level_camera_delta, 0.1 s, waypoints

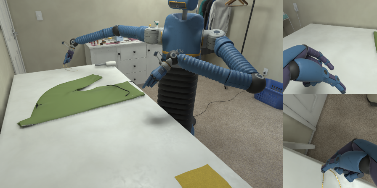R -793 627 1949, -23 53 -82, -31 76 58, 0, tips 17 46 142, 14 53 143, 6 36 75, -9 36 57. L 28 489 1092, -58 79 19, 32 0 95, 26, tips 16 -12 144, 15 -71 142, 6 -34 81, -9 -31 70. Camera 682, 0 45 89, 100 -1 0

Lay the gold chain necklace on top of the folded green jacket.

R508454482520497514500t504544484i510454470m500500496r500499501 L500500500500500500501t499501499i500500500m500500500r500500500
